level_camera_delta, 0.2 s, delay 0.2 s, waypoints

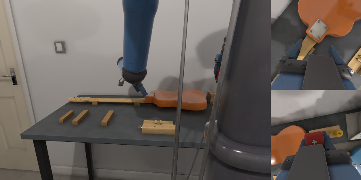R 547 180 1025, 5 88 47, 99 1 -12, 46. L 32 291 987, 46 87 19, 38 0 -92, 94. Base. Camera 391, -1 27 96, 100 2 0

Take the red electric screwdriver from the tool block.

R497459495500500500490 L500500500500500500500 B499500500
